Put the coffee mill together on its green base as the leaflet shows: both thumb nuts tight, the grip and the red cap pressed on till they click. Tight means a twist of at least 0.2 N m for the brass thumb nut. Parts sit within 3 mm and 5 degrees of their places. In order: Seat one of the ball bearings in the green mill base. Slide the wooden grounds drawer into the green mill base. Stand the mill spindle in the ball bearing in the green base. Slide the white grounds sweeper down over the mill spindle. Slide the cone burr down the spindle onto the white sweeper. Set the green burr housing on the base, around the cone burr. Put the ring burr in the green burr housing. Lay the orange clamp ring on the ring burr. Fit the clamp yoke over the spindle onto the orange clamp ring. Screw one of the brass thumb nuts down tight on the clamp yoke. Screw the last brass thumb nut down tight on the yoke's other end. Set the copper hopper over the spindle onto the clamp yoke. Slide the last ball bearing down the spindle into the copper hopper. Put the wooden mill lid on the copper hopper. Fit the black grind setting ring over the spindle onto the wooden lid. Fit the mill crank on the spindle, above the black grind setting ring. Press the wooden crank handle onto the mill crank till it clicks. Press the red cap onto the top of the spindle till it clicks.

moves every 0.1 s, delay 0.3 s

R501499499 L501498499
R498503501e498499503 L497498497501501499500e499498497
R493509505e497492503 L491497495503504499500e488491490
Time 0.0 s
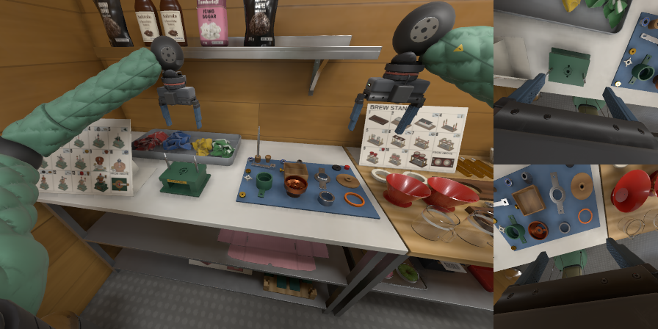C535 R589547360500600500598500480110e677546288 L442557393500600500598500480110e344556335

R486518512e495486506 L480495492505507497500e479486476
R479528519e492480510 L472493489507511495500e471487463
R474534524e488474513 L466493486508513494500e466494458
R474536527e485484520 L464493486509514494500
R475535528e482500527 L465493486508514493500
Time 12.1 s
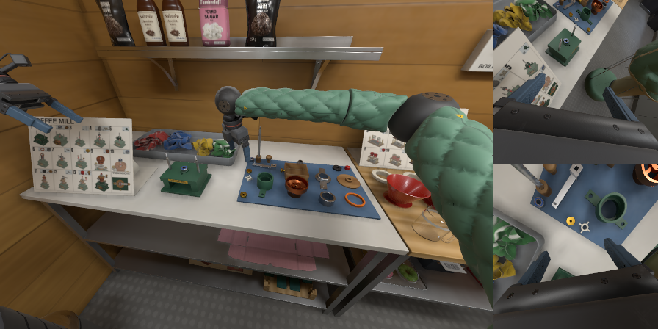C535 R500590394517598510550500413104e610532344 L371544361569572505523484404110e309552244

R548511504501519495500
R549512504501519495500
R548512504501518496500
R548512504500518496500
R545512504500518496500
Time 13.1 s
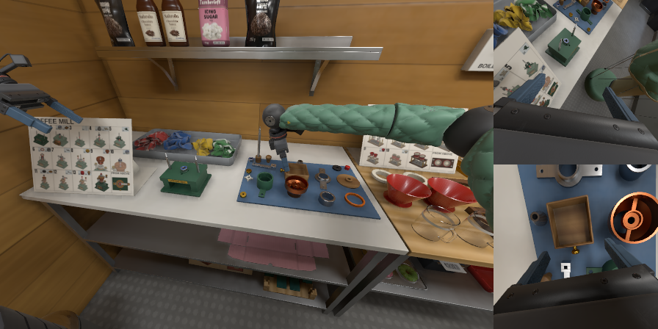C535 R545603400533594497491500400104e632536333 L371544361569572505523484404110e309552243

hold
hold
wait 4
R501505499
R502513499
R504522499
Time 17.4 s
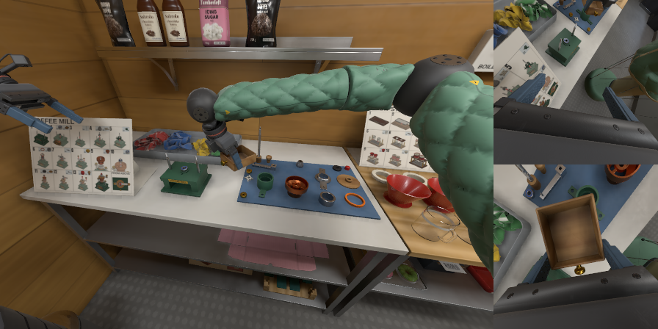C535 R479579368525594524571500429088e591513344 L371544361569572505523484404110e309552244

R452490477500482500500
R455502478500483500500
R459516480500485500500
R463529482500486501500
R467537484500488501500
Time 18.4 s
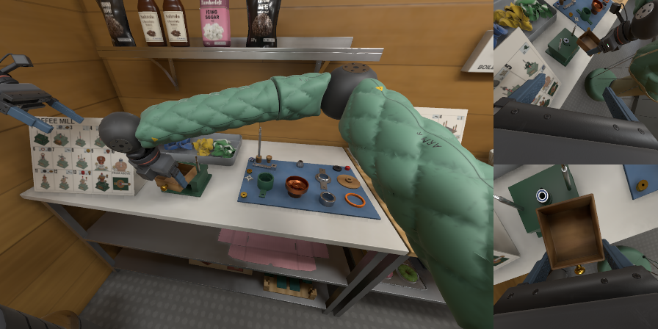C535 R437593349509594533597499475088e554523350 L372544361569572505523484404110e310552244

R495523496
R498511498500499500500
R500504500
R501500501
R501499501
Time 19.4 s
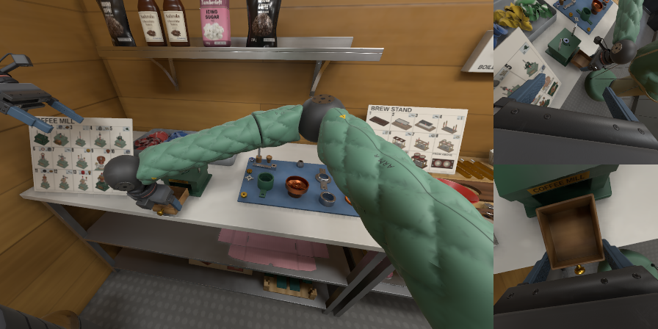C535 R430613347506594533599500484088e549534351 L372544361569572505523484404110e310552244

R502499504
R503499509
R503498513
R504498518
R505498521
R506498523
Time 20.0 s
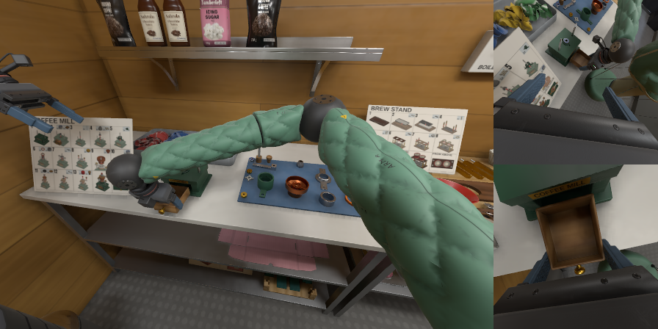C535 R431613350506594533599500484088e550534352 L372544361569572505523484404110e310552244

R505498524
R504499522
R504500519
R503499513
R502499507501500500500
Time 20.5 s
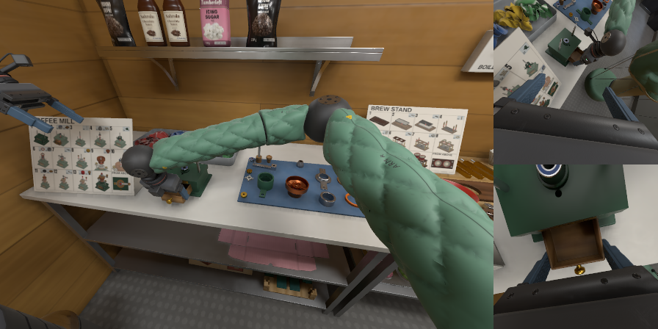C535 R433613362506594533599500484088e554535352 L372544361569572505523484404110e310552244

R502499503
hold
R501498499
hold
R500498499500500500514
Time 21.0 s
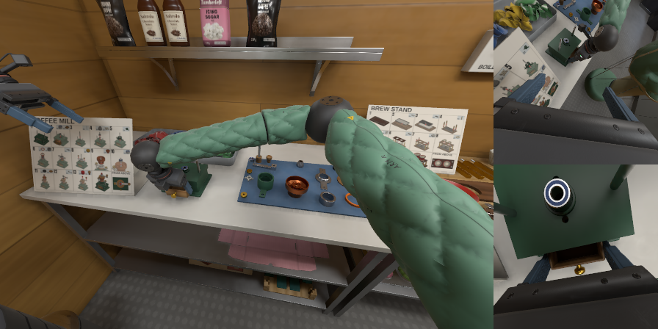C535 R434614367506594534599500484088e555535352 L372544361569572505523484404110e310552244

R501498499500500500511
hold
hold
hold
R500499495
R499498490
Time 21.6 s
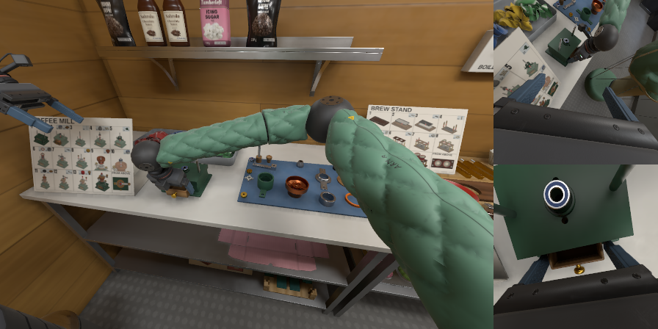C535 R434614367506594534599500484099e554535352 L372544361569572505523484404110e310552244

R498498484
R497498480
R498498482
R499498488
R500498493
hold
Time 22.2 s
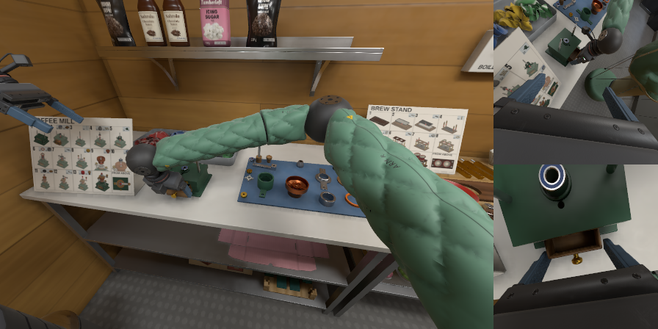C535 R433613360506594534599500484099e553535352 L372544361569572505523484404110e310552244

hold
R500498499500500501460
R500498499500500501460
R501499499500500500460
R501499499500500500460
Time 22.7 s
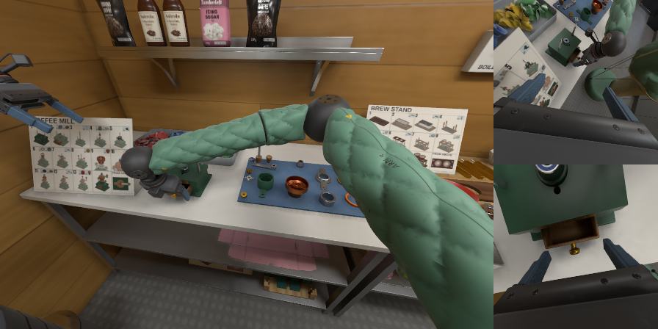C535 R433613359506594534599500484099e553535352 L372544361569572505523484404110e310552244

R500498499501500500466
hold
R501498499500500500500
R502499502
R502499507
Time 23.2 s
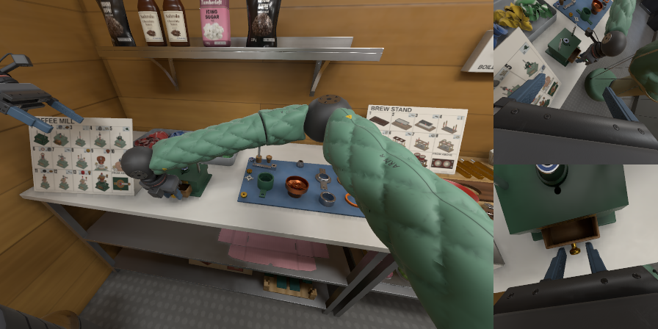C535 R432613359506594534599500484038e552534352 L372544361569572505523484404110e310552244

R503499512
R504498516
R504498517
R504498515
R503499509
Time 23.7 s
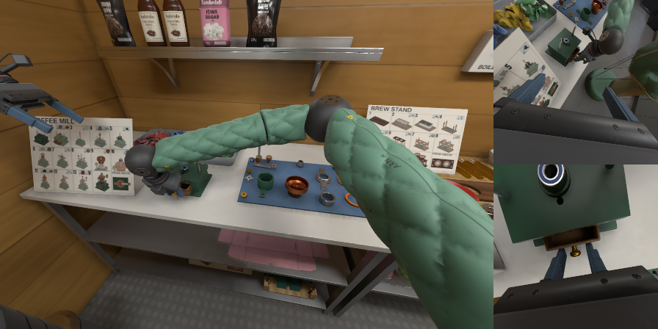C535 R433613365506594534599500483038e554535352 L372544361569572505523484404110e310552244

R502499505
R501498502
hold
hold
hold
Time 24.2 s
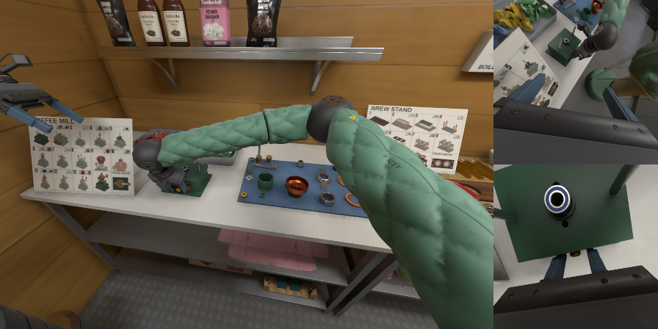C535 R434613369506594534599500484038e555535352 L372544361569572505523484404110e310552244

R500495495
R499489489
R501477486
R505467488501500500500
R513459498502499499500
R521455508503499499500e517480496
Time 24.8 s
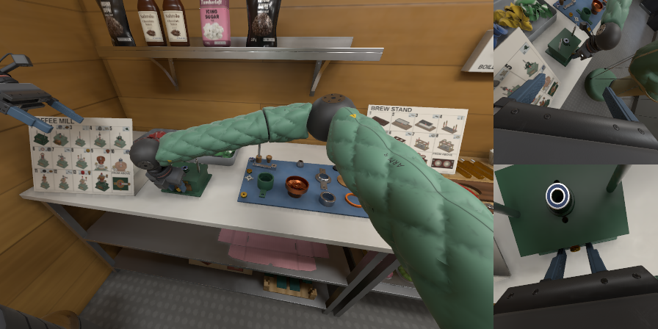C535 R434609365505594534599500484038e555532351 L372544361569572505523484404110e310552244

R529454516504499499500e525481496
R533457520504499500500e529481495
R535460522504499499500e529479493
R537463522505499499500e530484493
R540474524506499499500e532489493
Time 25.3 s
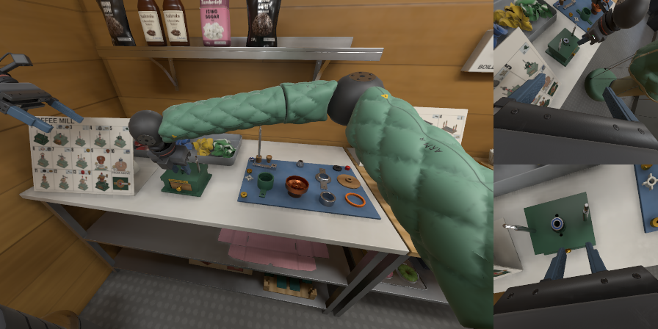C535 R445587371505592539599500485038e568520349 L372544361569572505523484404110e310552244

R543488526506499499494e534496494
R545502528506499499500
R545512527506499499500
R545518527506499499500
R544519527506499499500
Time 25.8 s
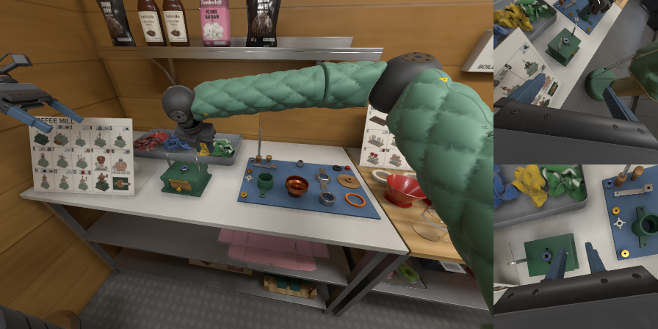C535 R466577385506587548599500488032e589514345 L372544361569572505523484404110e310552244

R545519527506498499500
R546519528506498499500
R544518527506499500500
R545519527506499500500
R545519527506499499500
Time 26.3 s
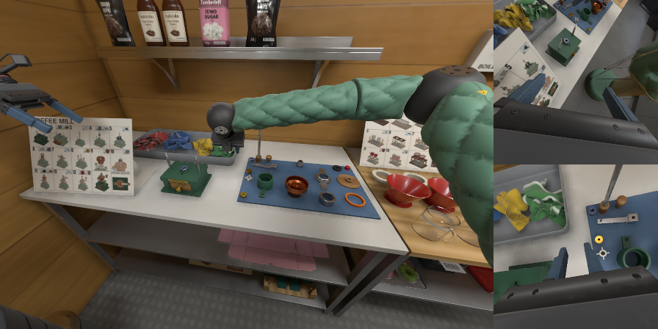C535 R490588400506582558600500491032e608520341 L371544361569572505523484404110e309552244

R542518525506499499500
R532513519505499500500
R520507511503499500500
R512503506
R505500502501500500500
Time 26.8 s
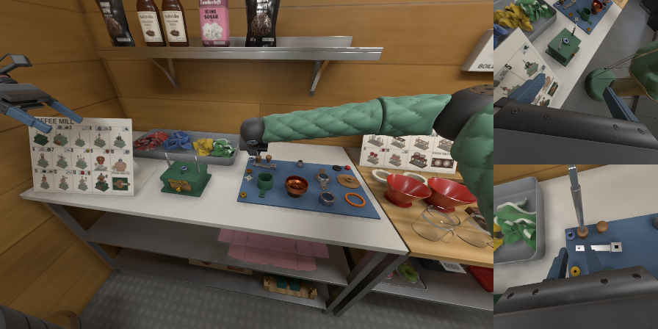C535 R510598414505576565600500492032e624528336 L371544361569572505523484404110e309552243

R502499500
hold
hold
hold
R501501502
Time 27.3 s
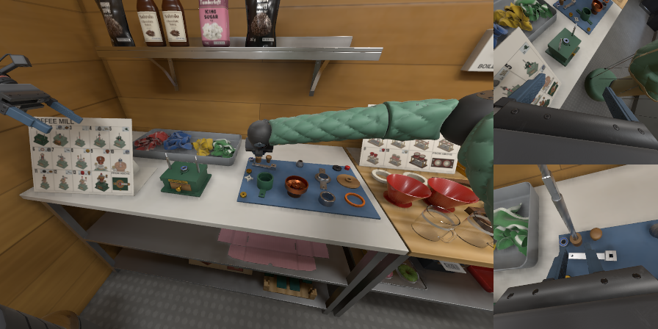C535 R514599417505574567600500493032e626529335 L371544361569572505523484404110e309552243

R501503507
R502507514
R502509519
R502510518
R502508516
R502504510
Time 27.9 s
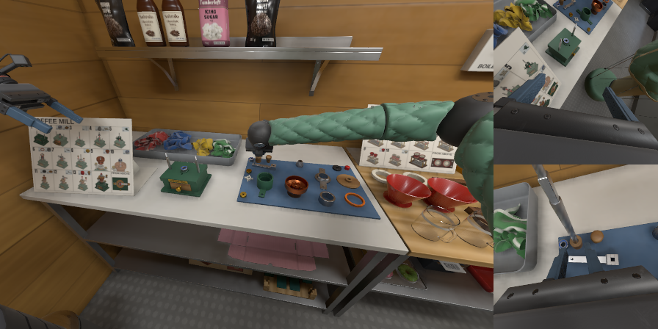C535 R514602421505575566600500493032e625531337 L371544361569572505523484404110e309552244

R501501504
R501499501
hold
R501498500501500500468
hold
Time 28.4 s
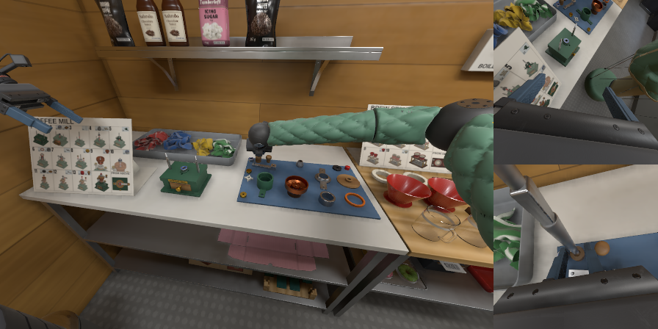C535 R514605427505575567600500493032e623534338 L371544361569572505523484404110e309552243

R500498499500500500500
hold
hold
hold
R501492499
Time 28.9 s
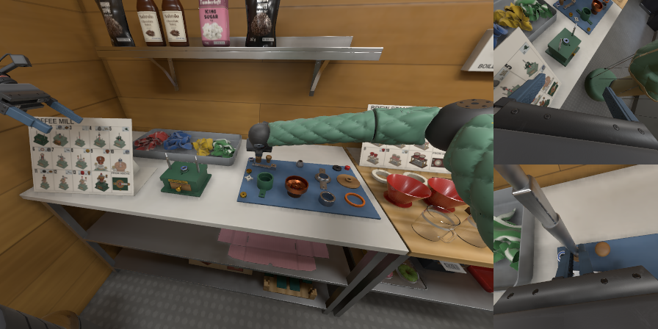C535 R514605428505574567600500493011e623534338 L371544361569572505523484404110e309552243

R501484499
R501472498
R500465498
R496462496
R489467493
R476477486
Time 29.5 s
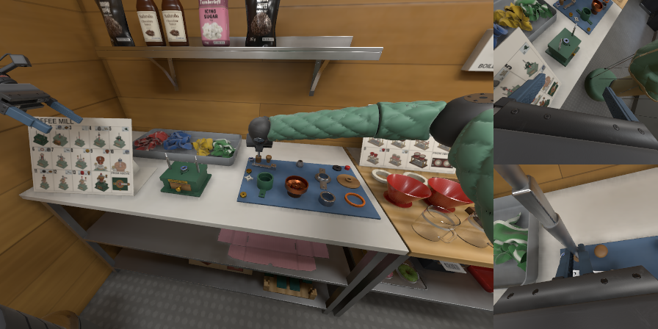C535 R514595427505574567600500493011e624528337 L371544361569572505523484404110e309552243

R462485480e469489512
R453490475
R452491474
R452492472
R453493473
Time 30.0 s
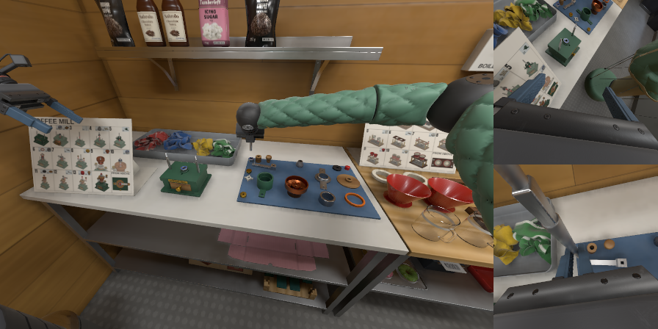C535 R497584418505574567600500493011e614521339 L371544361569572505523484404110e309552243

R452493474
R450493473
R451493473500501500500
R451494473
R451493473
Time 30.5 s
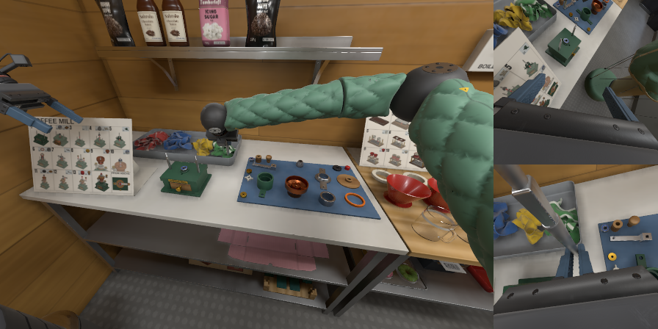C535 R473582405505574567600500493011e593517345 L371544361569572505523484404110e309552243

R451494472
R453498474
R455502475
R466503481
R479503487
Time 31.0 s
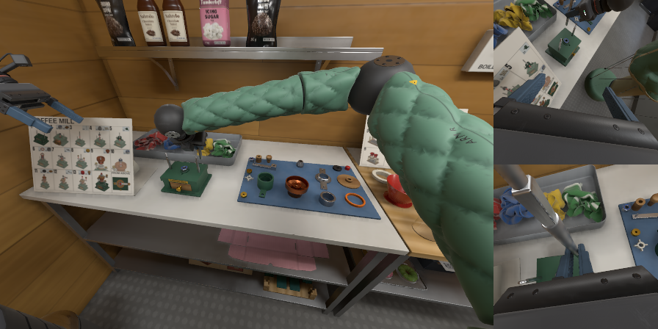C535 R447580391506574567600500492011e569515348 L372544361569572505523484404110e310552244

R491502493
R496502496
R499501498
R500501499
hold
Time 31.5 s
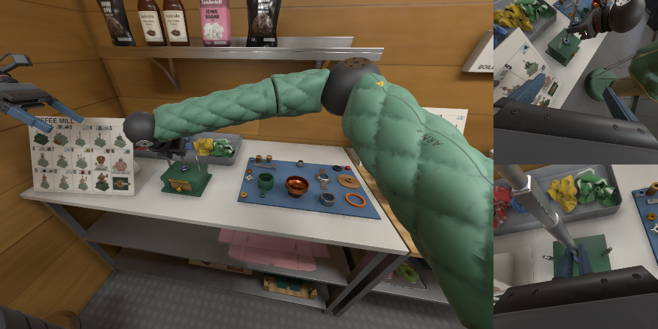C535 R437583385506574567600500492011e558516348 L372544361569572505523484404110e310552244

R501499499
hold
hold
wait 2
R501501498
R501504498
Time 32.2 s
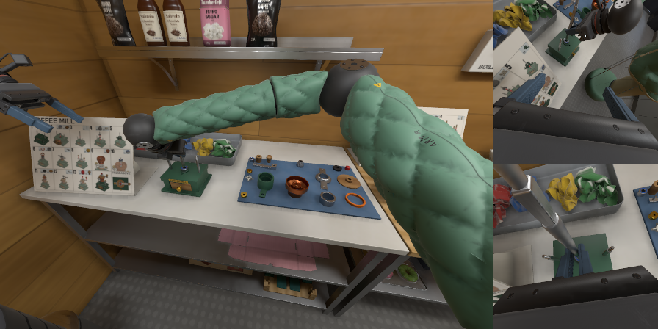C535 R436584385505574567600500492011e558516348 L372544361569572505523484404110e310552244

R501509498
R501512499501501500500
R501513499
R501511498500500500500
R501508498
R501505499
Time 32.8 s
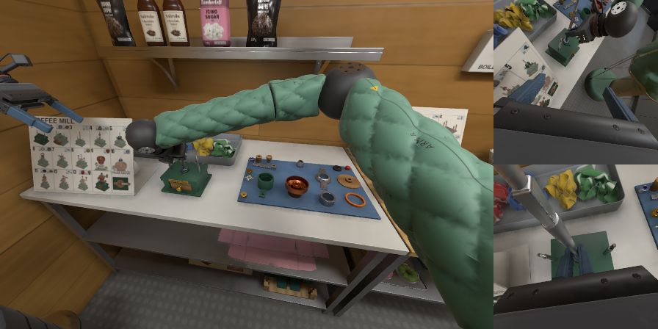C535 R437589385506574567600500491011e557519349 L372544361569572505523484404110e310552244

hold
hold
hold
hold
hold
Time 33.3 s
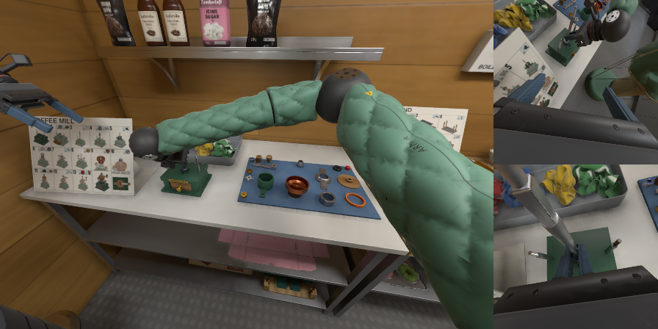C535 R437592385506574567600500491011e557520349 L372544361569572505523484404110e310552244

hold
hold
R501498498500500500521
hold
R501498499
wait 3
R500497496
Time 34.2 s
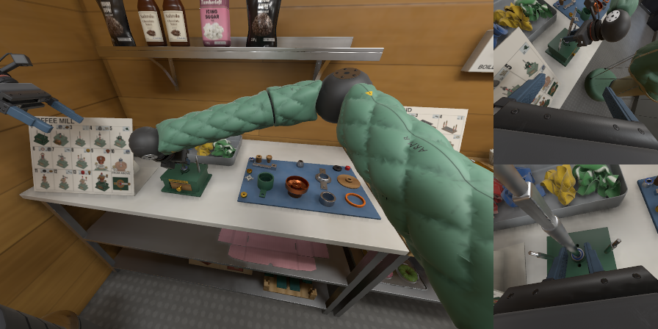C535 R437592385506574567600500491032e557520349 L372544361569572505523484404110e310552244

R500493491
R501488483
R503484477
R511488476500501500500
R526497481
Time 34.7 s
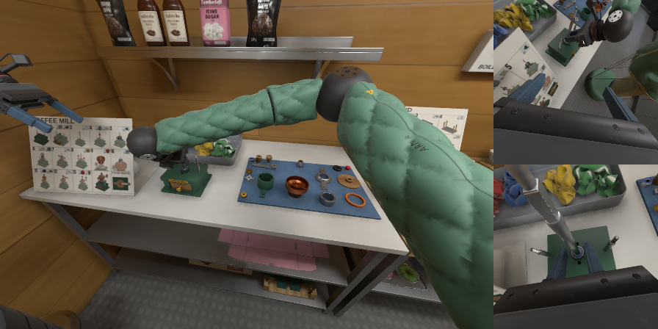C535 R437590382506574567600500491032e557519349 L372544361569572505523484404110e310552244

R540506486500502500500e529506502
R549511491500502500500
R552513494500502500515
R553514497500503500500
R553515501
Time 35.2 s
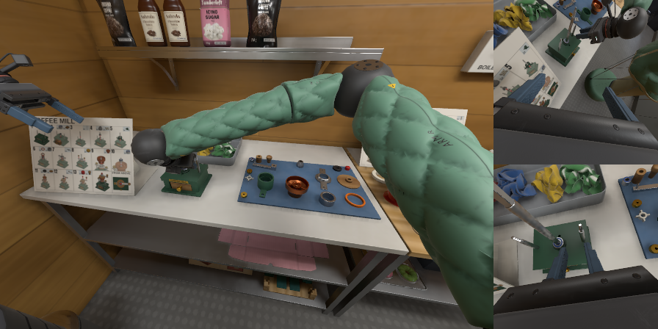C535 R452590373507574567599500489032e570517348 L372544361569572505523484404110e310552244

R552515506500503500500
R552515511500503500500
R551516515499503499500
R549516520499503499500
R546515522500502500500
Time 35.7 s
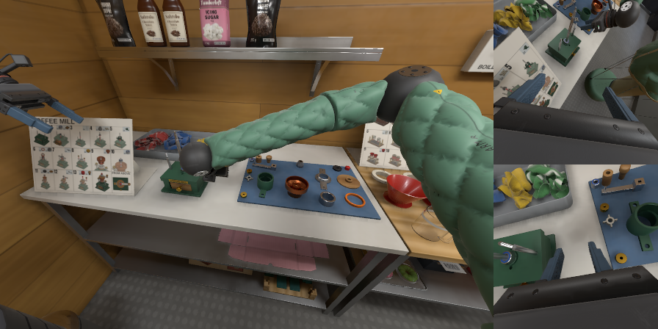C535 R479599376510574567599501485047e594520346 L371544361569572505523484404110e310552244

R538512520501502500500
R526509514
R514505508500501500500
R507502503
hold
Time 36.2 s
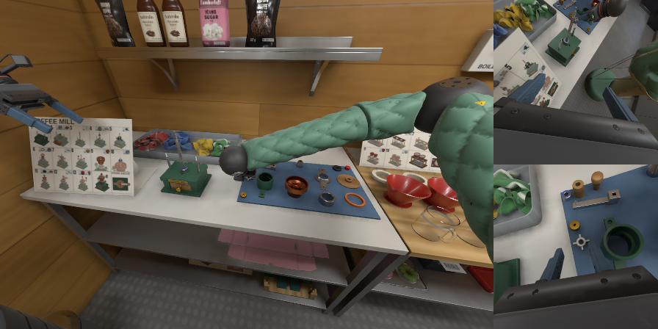C535 R500607387513574566598500481047e612524341 L371544361569572505523484404110e309552243

R502498500
hold
hold
hold
R501504501
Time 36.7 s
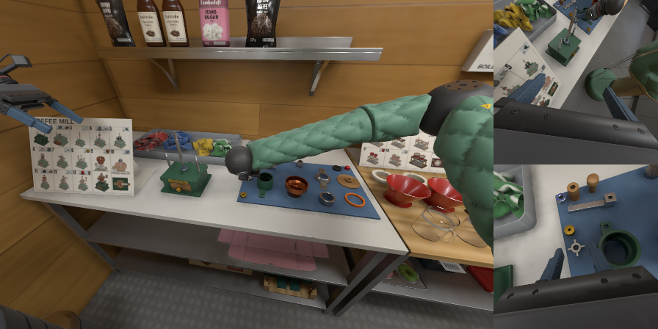C535 R502608388513574566598500481047e614525341 L371544361569572505523484404110e309552244

R501509504
R502514508
R502516509
R502513506
R501506503
R501501501
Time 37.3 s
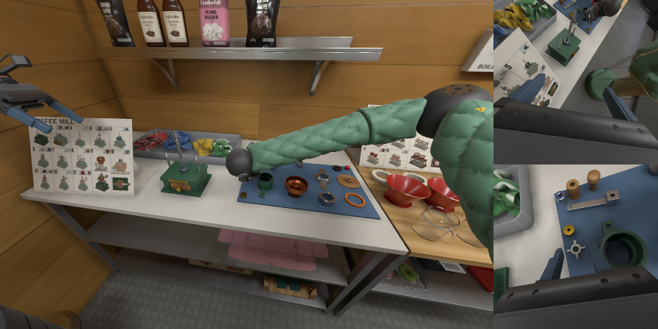C535 R503612391513574566598500480047e613529342 L371544361569572505523484404110e309552244

hold
hold
R501499499500500500481
hold
hold
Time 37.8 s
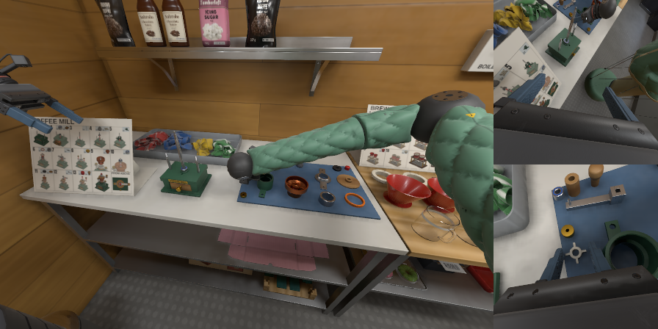C535 R503616393513574566598500481047e613530342 L371544361569572505523484404110e309552243

hold
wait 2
R500492499
R498484499
R490474498
R480466497
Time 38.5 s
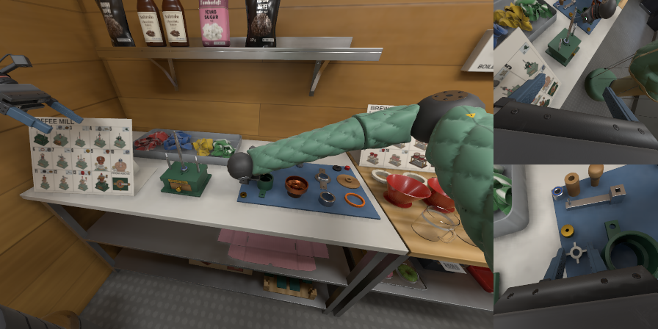C535 R503616393513574566598500481039e613530342 L371544361569572505523484404110e309552243

R471460496
R466459496500499500500
R464460495
R464459496
R464459495
